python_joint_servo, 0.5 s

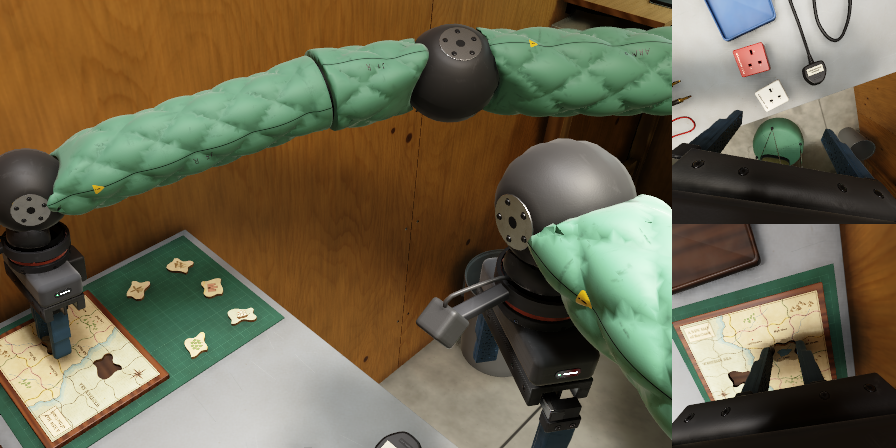R joints 95 10 -116 27 -63 75 -18, 1132 -189 21, 11 7 -99, 54 -84 0, 33. L joints 96 40 -82 114 98 -99 75, 682 100 166, 0 0 -100, 0 -100 0, 110. Torso joints 508. Camera 893 420 634, -14 -77 -62, -98 18 1
right.servo_j([1.655, 0.169, -2.021, 0.475, -1.103, 1.317, -0.318])
right.gripper.move(0.033)
left.servo_j([1.668, 0.703, -1.435, 1.992, 1.711, -1.720, 1.305])
left.gripper.move(0.110)
torso.move(0.508)

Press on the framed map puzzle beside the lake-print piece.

right.servo_j([1.651, 0.163, -2.020, 0.461, -1.101, 1.321, -0.325])
right.gripper.move(0.048)
